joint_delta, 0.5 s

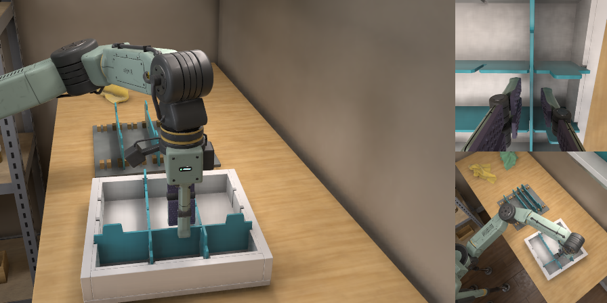R joints 4 107 82 81 -106 -101 -68, 617 -406 936, 0 0 -100, -34 -94 0, 24. Torso joints 578. Camera 348 -966 1379, 47 76 -45, 86 -51 4

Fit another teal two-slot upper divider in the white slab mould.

R413556457515444461387500
